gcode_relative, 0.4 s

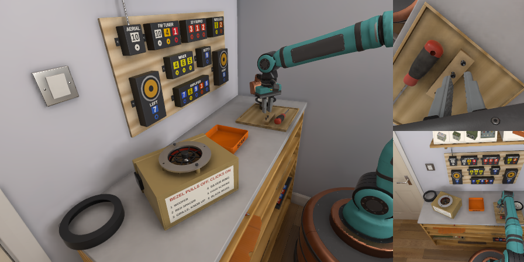R 514 -158 893, 0 0 -100, 74 67 0, 18. Camera 377 824 1301, 43 -78 -46, -90 -43 -10

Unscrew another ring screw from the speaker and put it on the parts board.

G91 G1 X31.6 Y79.2 Z22.5 A0.0 B-0.1 C-13.3 S18.4
